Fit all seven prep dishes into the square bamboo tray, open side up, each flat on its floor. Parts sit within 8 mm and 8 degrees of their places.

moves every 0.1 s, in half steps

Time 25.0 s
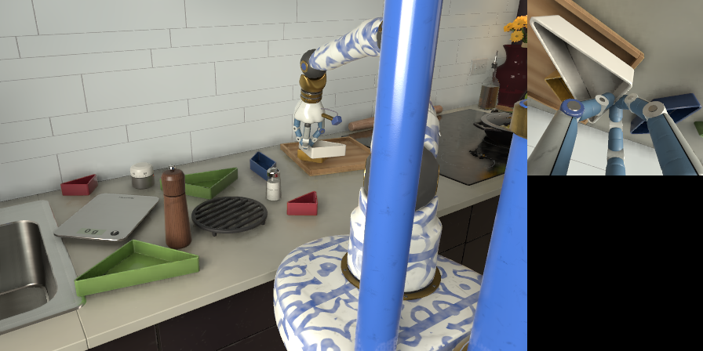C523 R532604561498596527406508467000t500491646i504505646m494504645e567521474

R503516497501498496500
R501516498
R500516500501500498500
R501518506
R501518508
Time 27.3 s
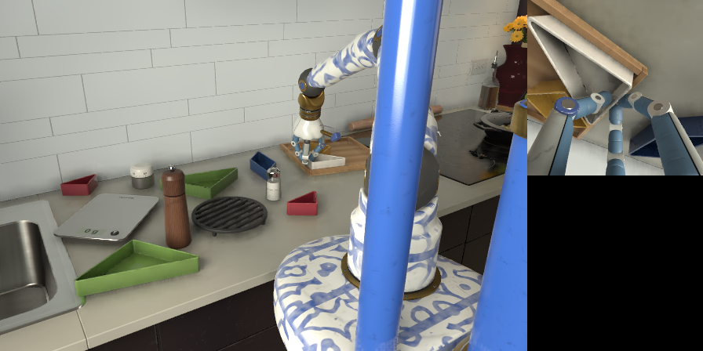C523 R532615562500596528406510466011t500485646i509508646m489507645e566525477

Rt500496500i507502501m495502501
Rt500499500i503500501
R500496500
R500490500
R500480500
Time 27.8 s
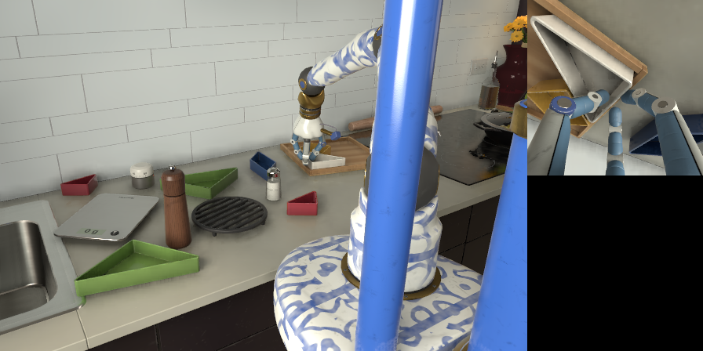C523 R532614562500596528406510466018t500483646i515509647m486509646e566524477

R500468500
R500458500
R500454500
R500464500
R500476500
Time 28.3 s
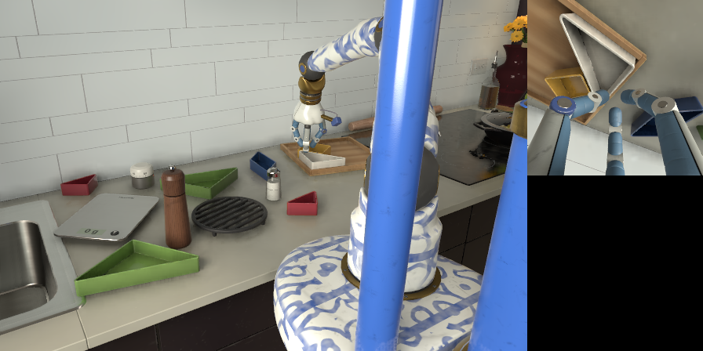C523 R532604562500596528406510466018t500483646i514509647m486509646e566520475

R500488500
R500494500
hold
hold
hold
B500505500
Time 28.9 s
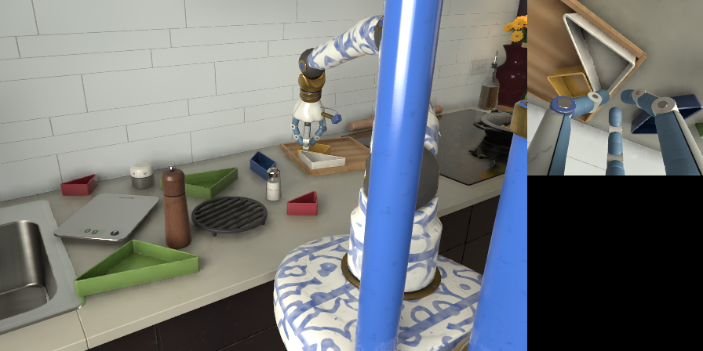C523 R532603562500596528406510466018t500483646i514509647m486509646e565520474

B500514500
B500525500
B500534499
B500541499
B500547499
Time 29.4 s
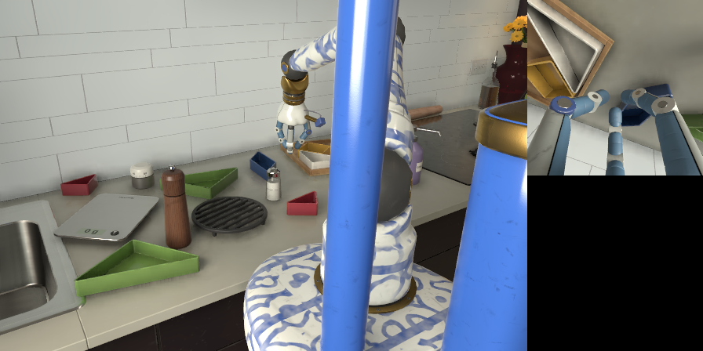C523 R518603553500596528406510467018t500483646i514509647m486509646e553520467

B500552499
B500553499
B500554500
B500552500
B500549499
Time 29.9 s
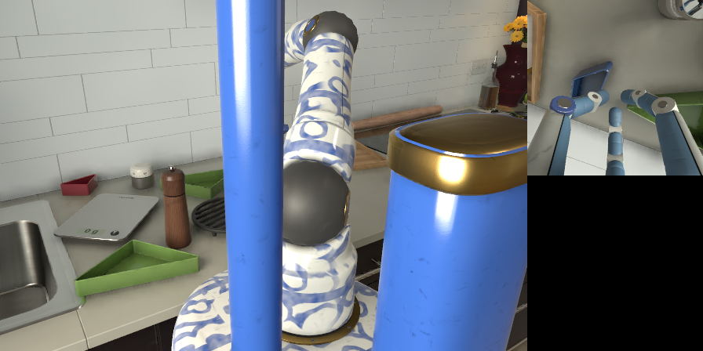C523 R493603538500596528406510467018t500483646i514509647m486509646e528520452

B500542499
B500535500
B500527500
B500518499
hold
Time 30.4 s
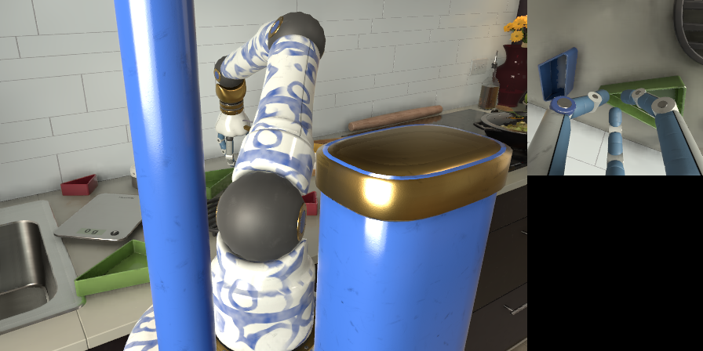C523 R480603530500596528406510467018t500483646i514509647m486509646e513520443

hold
hold
hold
hold
hold
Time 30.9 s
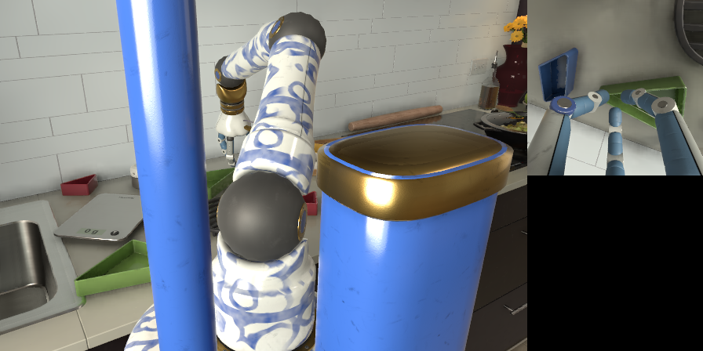C523 R480603530500596528406510467018t500483646i514509647m486509646e513520443

hold
hold
R497500500500502500500
R493498499500506503500
R487498500501514506500
R480496499502520507500
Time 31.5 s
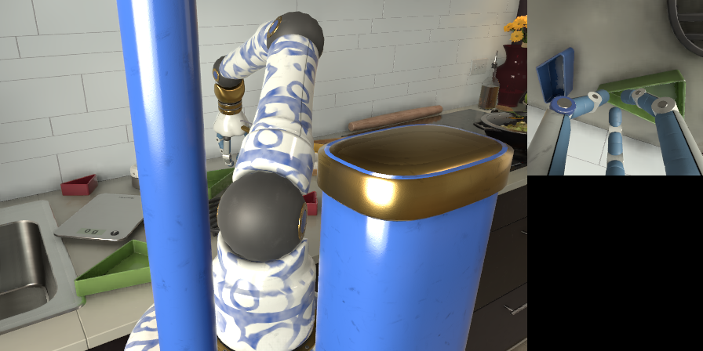C523 R478602530500596528404507474018t500483646i514509647m486509646e512519443

R473496498502526507500
R469496497502530510500
R467496499503532513500
R464494499501534514500
R463494498501534514500
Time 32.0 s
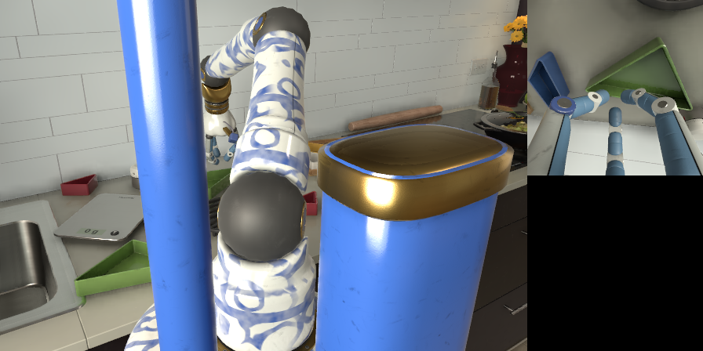C523 R469601530498595531400497504018t500483646i514509647m486509646e507518442

R464496499503534513500
R464496499503534513500
R466496497500534513500
R466494497500534513500
R464494499501532514500
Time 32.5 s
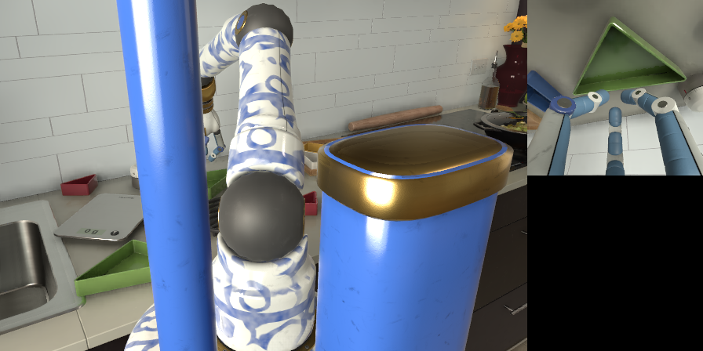C523 R459600530497594533408485536018t500483646i514509647m486509646e499516442

R464496499501532514500
R464496499501534514500
R463496498501534514500
R466496497501534514500
R467496499501532514500e482502500
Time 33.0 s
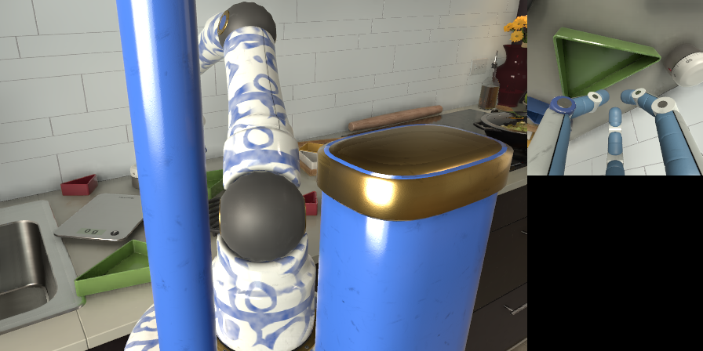C523 R450599529495593535427473563018t500483646i514509647m486509646e492516441

R464496499501532514500
R464496499501534514500
R463494498500534516500
R463496498500532516500
R464498499500532516500
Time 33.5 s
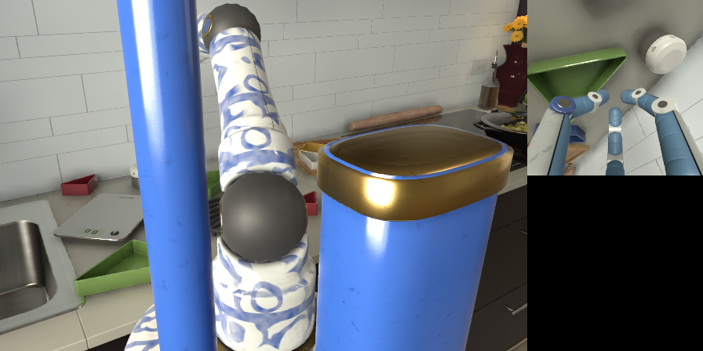C523 R440598529493592538455464581018t500483646i514509647m486509646e486516441

R464496499500534516500
R466496497500532516500
R466498497500532516500
R464498499500534516500
R464498499500532516500
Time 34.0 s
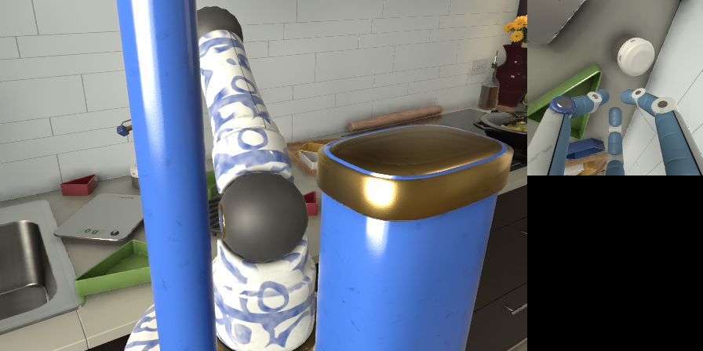C523 R430597529492591540489459591018t500483646i514509647m486509646e479517440

R464498499500532516500
R464496499500532516500
R463496498499532517500
R466498497500532518500
R466498497500532518500
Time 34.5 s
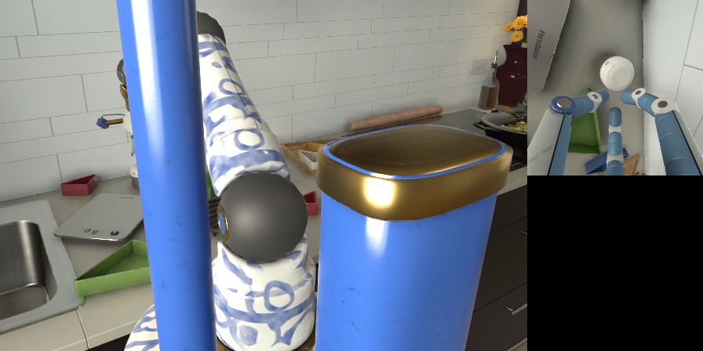C523 R420597529490590542523461589018t500483646i514509647m485509646e471519438

R464498499499532517500
R464500499499532517500
R464500499499532517500
R464498499499532517500
R464500499499532517500e481514497
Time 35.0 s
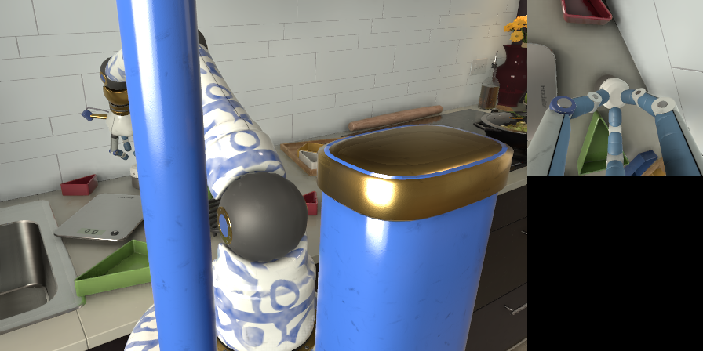C523 R410596529489589544555469577018t500483646i514509647m485509646e464522437

R466502497499530517500
R463500498500530518500
R464502499500532518500
R464502499497532519500
R467502499497530519500
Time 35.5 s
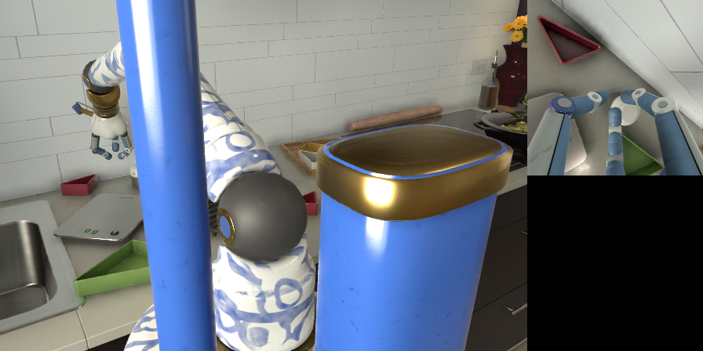C523 R401597529487588547578480559018t500483646i514509647m486509646e458527436

R466504497497530519500
R464504499497532519500
R464506499497532519500
R466508497500530518500
R466512497499530520500
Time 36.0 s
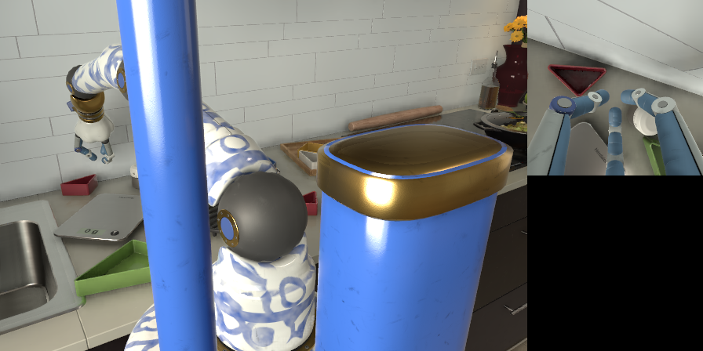C523 R390599528486586549595498531018t500483646i514509647m485509646e451533435

R467512499499530520500
R472516500497530519500
R474520499497528519500
R480522499497524516500
R490520499498518514500
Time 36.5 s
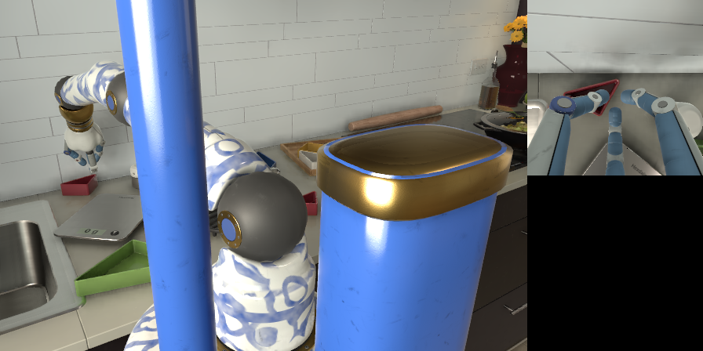C523 R383604528484585551599515505018t500483646i514509647m485509646e446541435

R496514499499512510500
R500508500499508504500
hold
hold
hold
hold
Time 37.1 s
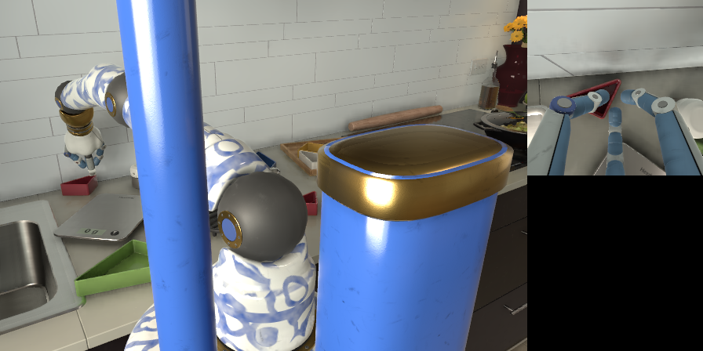C523 R383606528484584551598519500018t500483646i514509647m485509646e445542434

hold
R501508496502500501500
R504518493
R502526494
R501530498
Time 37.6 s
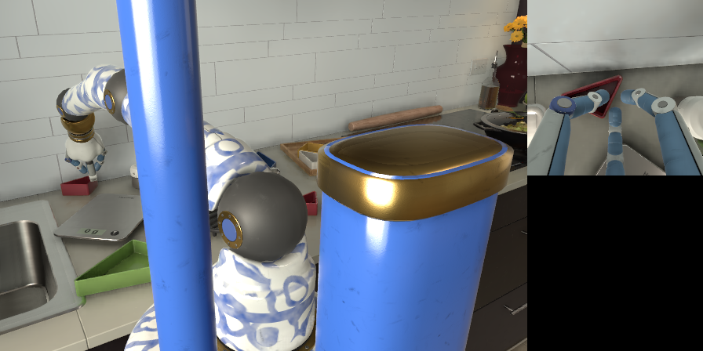C523 R384610527484584552598519500018t500483646i514509647m485509646e445540434

R501540498
R501544498
R500532500
R500514500
hold
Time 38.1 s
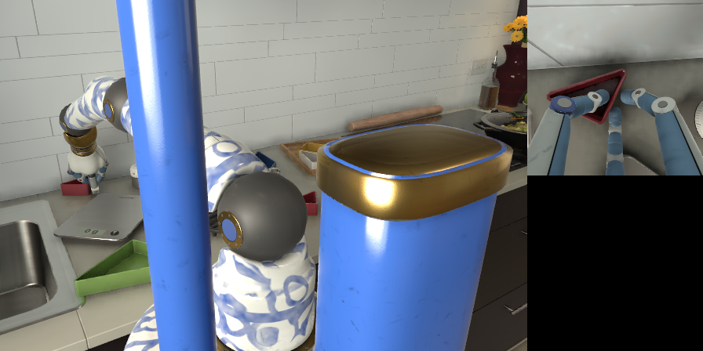C523 R384618527484584552598519500018t500483646i514509647m485509646e444544434

hold
R500500500
hold
Rt500502500i497498500m502499500
Rt500505500i495497500m503498500
Rm503498500
Rt500505500i495497499m504498500
Rt500505500i495497499m504498500
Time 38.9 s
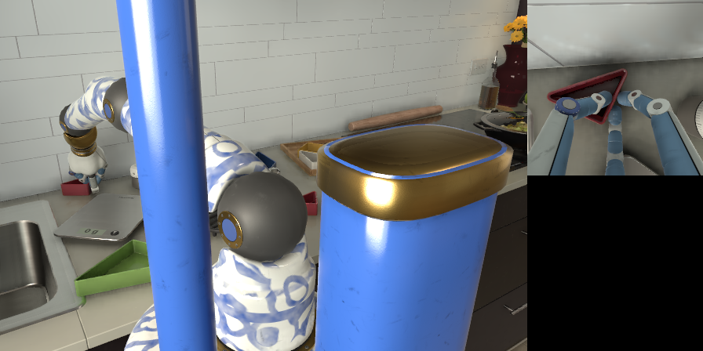C523 R384618527484584552598519500010t500487647i510506647m488507646e444544434

Rt500501500m504497500
Rt500499500i500499500m504497500
Ri501500500m505496500
Rm505496499
Rt500506497i494497497m506496496
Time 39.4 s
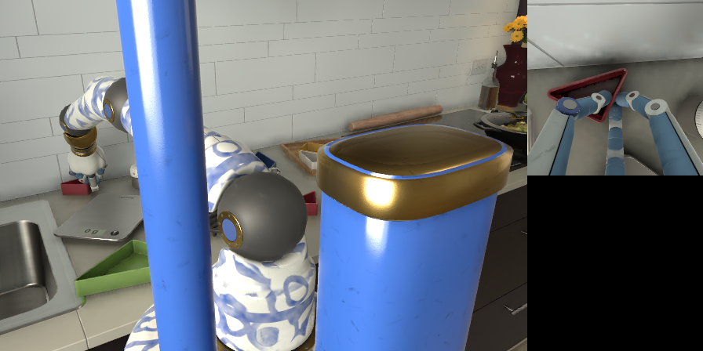C523 R384618527484584552598519500006t500486647i509505647m493505648e444544434

Rt500517491i481489487m518489486
Rt500526484i470483475m528483474
Rt500528481i469482471m530482470
R500492500t500526482m530482471
R501482498
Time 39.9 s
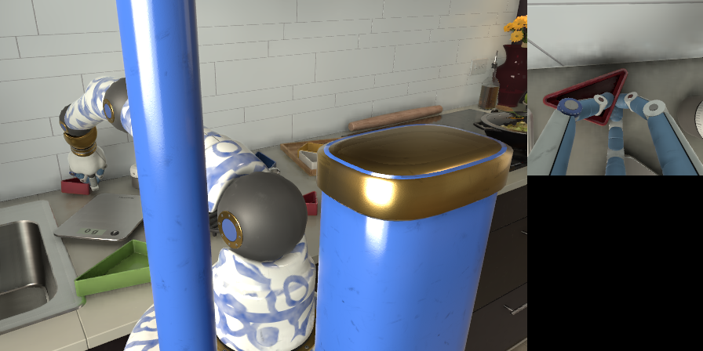C523 R384617527484584552598519500000t500490645i505503645m495504645e444544434

R505466494t500525483
R511452491
R514440486
R515432482
R515436482
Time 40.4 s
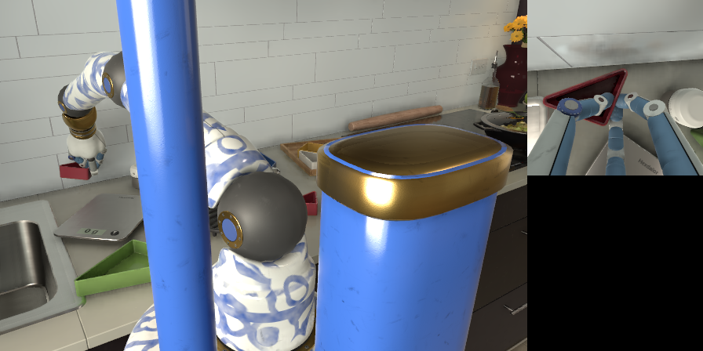C523 R386604524483584552598519500000t500490645i505504645m496504645e447531431

R513446485e519456490
R509464489
R507480495
R503490497
R501496498
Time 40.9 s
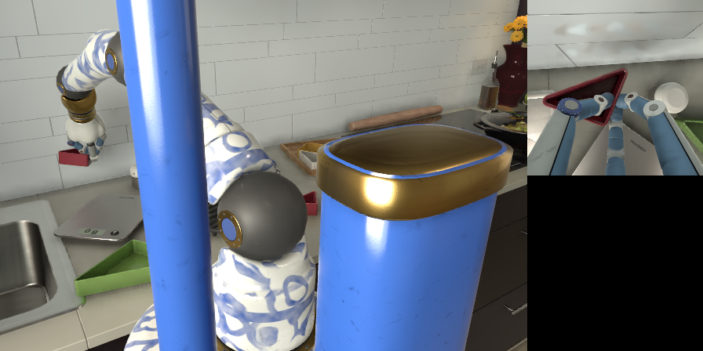C523 R389595521484584552598519500000t500490645i505504645m496504645e450524429

hold
hold
hold
B500497500
B500491500
B500484500
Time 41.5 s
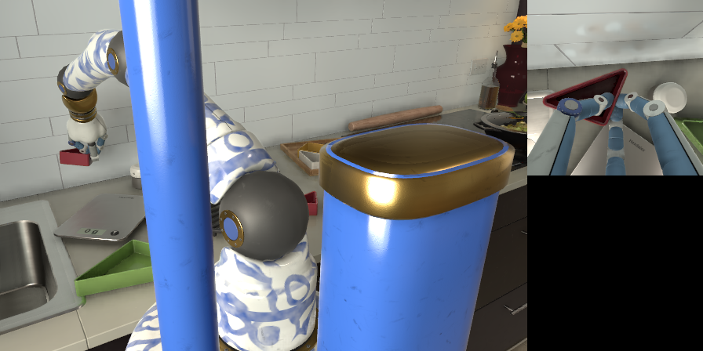C523 R390595522484584552598519500000t500490645i505504645m496504645e451524429

B500478500
B500472500
B500467500
B500461501
B500456501
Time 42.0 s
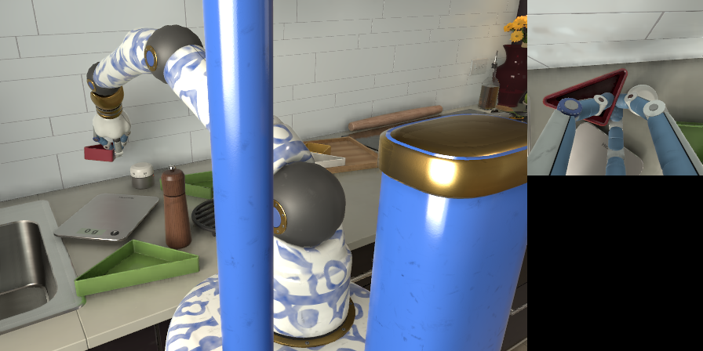C523 R404595530484584552598519500000t500490645i505504645m496504645e465524438

B500451500
B500448500
B500444500
B500441500
B500439501
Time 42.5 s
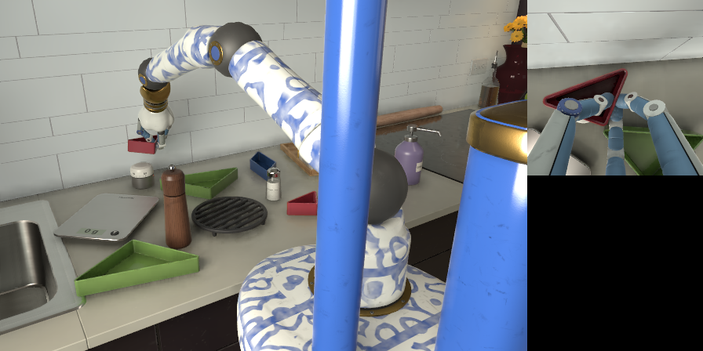C523 R429595545484584552598519500000t500490645i505504645m496504645e490524453

B500438501
B500436500
B501435500
B501436500
B500437501
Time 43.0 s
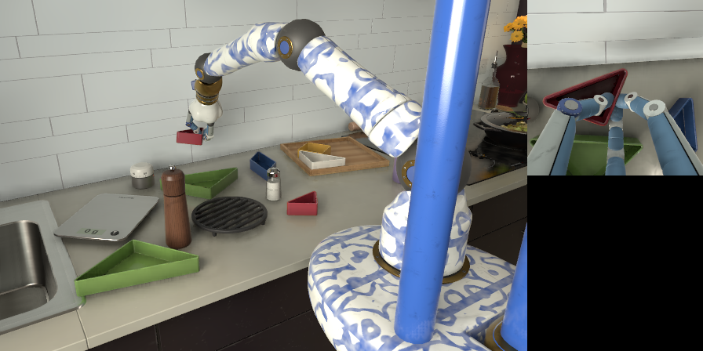C523 R459595564484584552598519500000t500490645i505504645m496504645e520524471

B500438501
B500440501
B500442500
B500446500
B500451500
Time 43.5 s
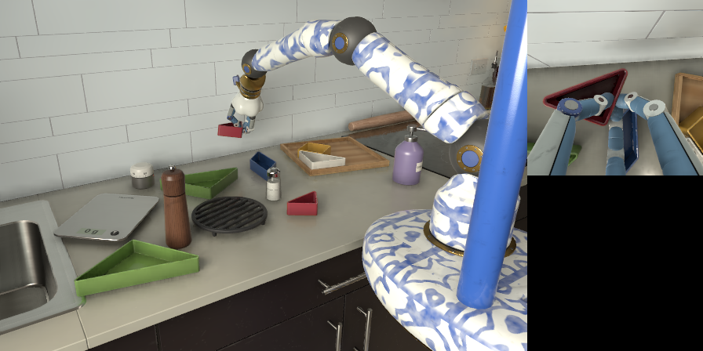C523 R487595580483584552598519501000t500490645i505504645m496504645e548524488

B500455500
B500459500
B500464500
B500470500
B500476501
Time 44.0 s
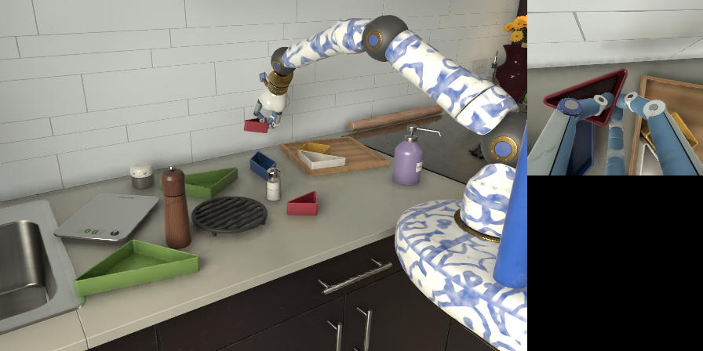C523 R505595591483584552598519501000t500490645i505504645m496504645e566524499

B500482501
B500489500
B500495499
hold
hold
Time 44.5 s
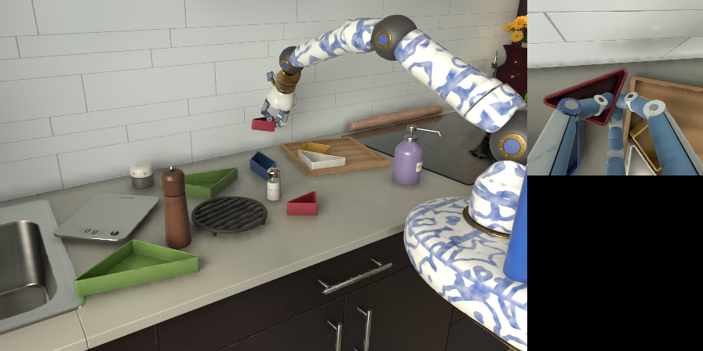C523 R509595594483584552598519501000t500490645i505504645m496504645e571524501

R503498500500498500500
R506500502501494498500
R510500506501488498500
R515500507503482497500
R519500508505476497500
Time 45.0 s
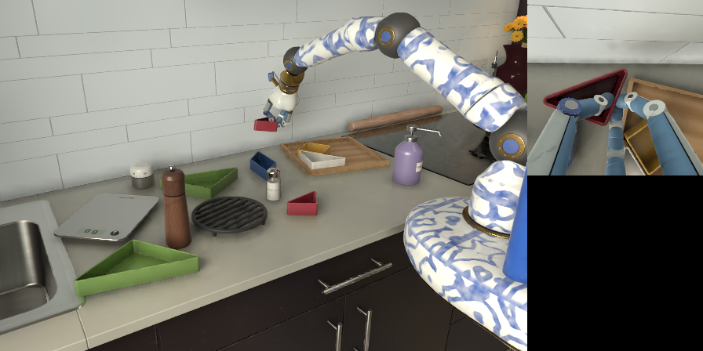C523 R511596595480584551598517510000t500490645i505504645m496504645e574522503

R522502511505470497500
R524502512504468495500
R527502515504468495500
R525502513504468495500
R525504513502468494500
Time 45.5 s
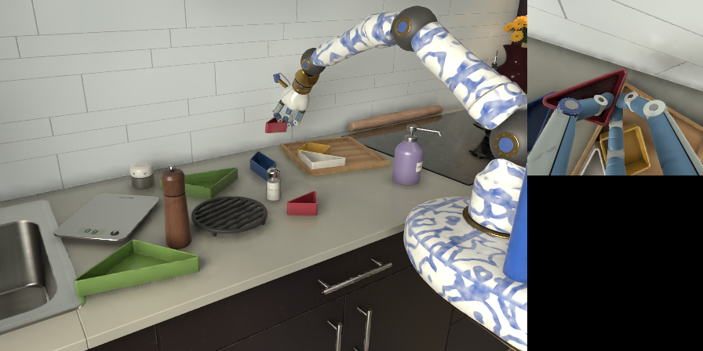C523 R517597598470583548592511538000t500490645i505504645m496504645e584520508

R524504515501466496500
R525504513503466497500
R525504513504468495500
R524508512502468494500
R523510514501466496500
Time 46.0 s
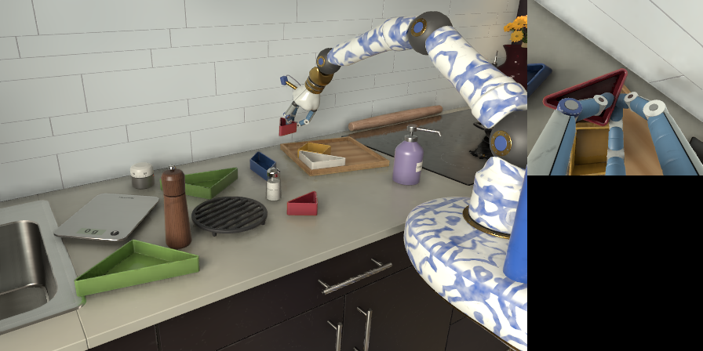C523 R523598601461584538576506565000t500490645i505504645m496504645e596523516

R523510514501468496500
R521512512501468496500
R518516510501468496500
R513516506500474497500
R507514504500480497500
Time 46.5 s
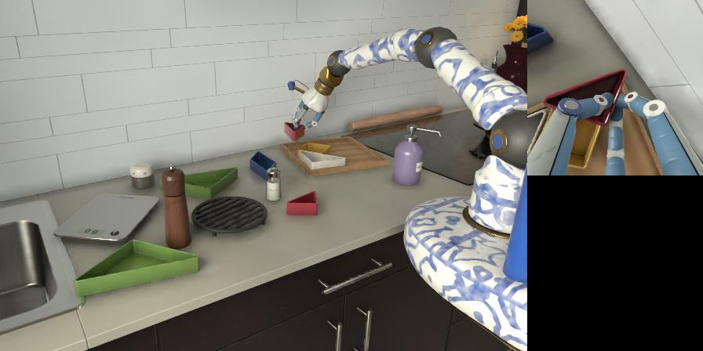C523 R528602604454585527554502584000t500490645i505504645m496504645e602532522

R503510500500486497500
R500506500501492498500
R502502501500496500500
hold
hold
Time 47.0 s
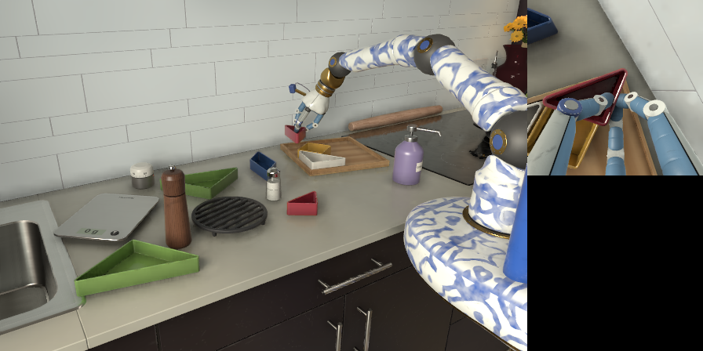C523 R529604604454586523547502588000t500490645i505504645m496504645e602536523

hold
R500504503497504500500
R502510507494508501500
R502514507496506499500
R502518504497504500500
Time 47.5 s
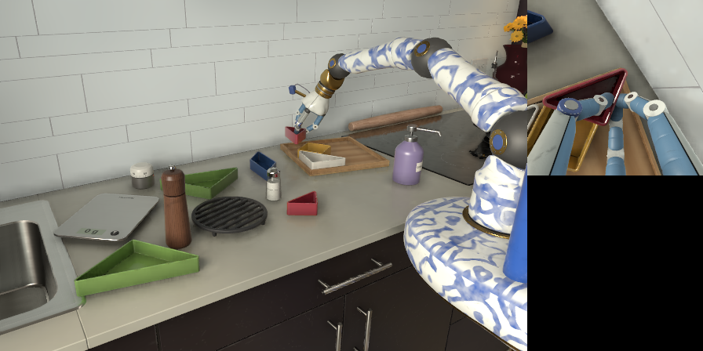C523 R529606605455586522550504586000t500490645i505504645m496504645e601538524

R502518501
R503518500
R504518498
R504516498
R504516498
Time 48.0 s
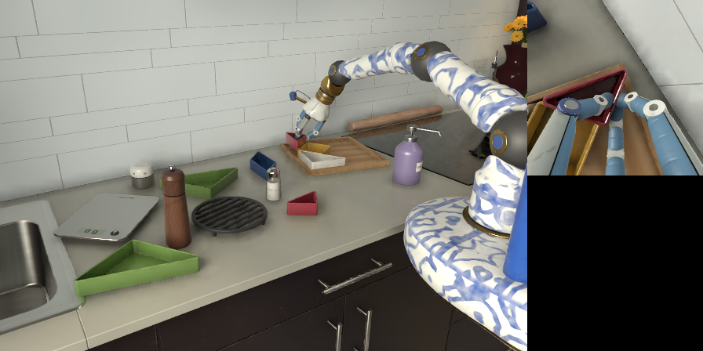C523 R530611605454586522551505586000t500490645i505504645m496504645e602540525

R501514498
R500514500
R500514500
R498514496
R498512493
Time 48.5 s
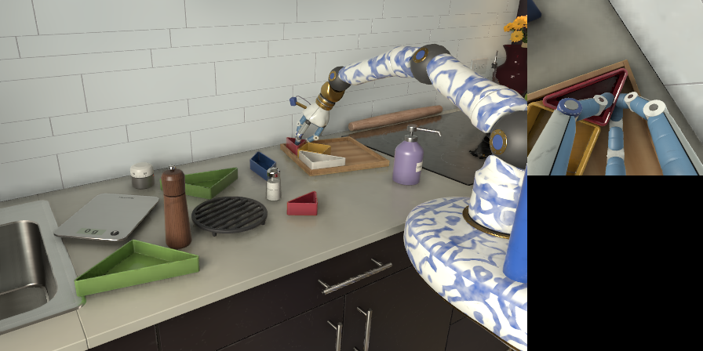C523 R530615605454586522551505586000t500490645i505504645m496504645e602542525

R498508496
R500504497
hold
R500500500
hold
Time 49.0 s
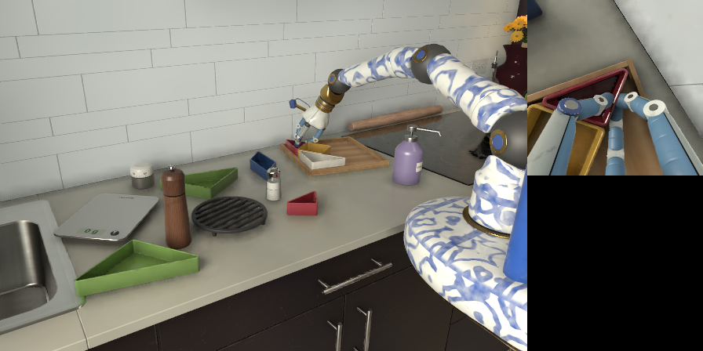C523 R530617604454586522551505586000t500490645i505504645m496504645e602542525

hold
Rt500519488i476486480m523485480
Rt500507497i491495495m509495495
Rt500499500i501500500m499500500
Rt500499500i501501500m499501500
R500502500t500498499i501501499m499501499
Rt500498499i501501499m498501499
Rt500495500i505502500m495502500
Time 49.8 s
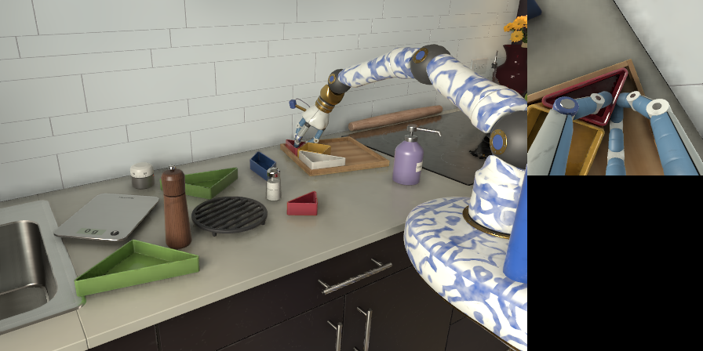C523 R530617604454586522551505586006t500487645i508505645m493506645e602542525

Rt500494501i506503501m493502501
Rt500496501
Rt500500501i504502501m496501501
R500498500
R500490500t500501500
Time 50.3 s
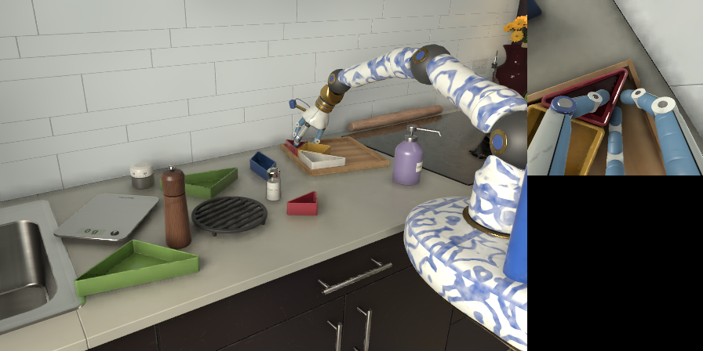C523 R529617604454586522551505586017t500483647i514508646m486508646e602542525

R500480500m499500500
R501462498
R498448496501498498500e505476494
R485452480507488495500
R471464463515478492500
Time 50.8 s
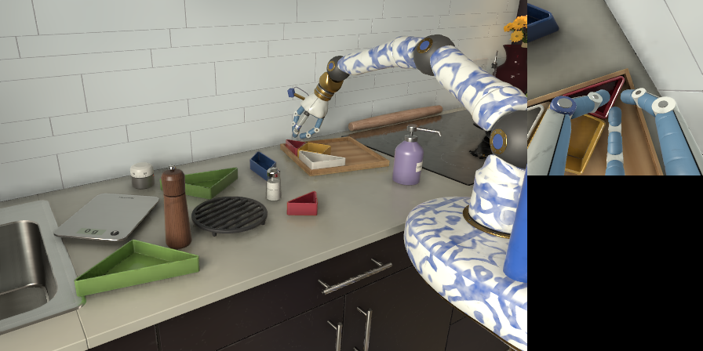C523 R528607602455586522548502588018t500483646i515509646m486508647e602536524

R461476450516474490500
R459482443516472490500
R458488441517470488500
R458492441517472488500
R458494441517472488500
